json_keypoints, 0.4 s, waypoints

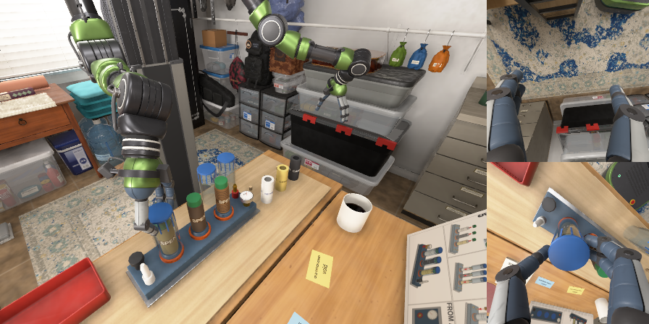R 659 -228 1021, -1 0 -100, -80 60 1, 47, tips 0 -32 144, 12 32 146, -12 32 146. L 442 593 970, 0 0 -100, -100 0 0, 126, tips 0 75 145, 12 -74 147, -12 -74 147. Base. Camera 1014 -248 1383, -68 44 -59, 55 84 -1
{"right": {"points": [660.2, -227.7, 1141.1, 685.6, -247.9, 1020.8, 632.1, -207.7, 1021.3], "thumb": [0.0, -31.8, 144.4], "index": [11.5, 32.1, 146.3], "middle": [-11.5, 32.4, 146.1]}, "left": {"points": [442.4, 593.7, 1089.7, 369.1, 593.4, 969.9, 515.2, 593.4, 969.5], "thumb": [0.0, 75.2, 145.4], "index": [11.5, -74.1, 146.5], "middle": [-11.5, -74.1, 146.5]}, "base": [0.0, 0.0, 0.000]}

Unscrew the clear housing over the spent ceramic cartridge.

{"right": {"points": [659.2, -227.4, 1141.9, 692.8, -234.7, 1021.9, 625.9, -220.7, 1021.8], "thumb": [0.0, -33.8, 144.6], "index": [11.5, 33.7, 146.4], "middle": [-11.5, 34.1, 146.2]}, "left": {"points": [442.1, 593.5, 1090.0, 368.8, 593.2, 970.1, 514.9, 593.2, 969.8]}, "base": [-0.1, 0.0, 0.000]}
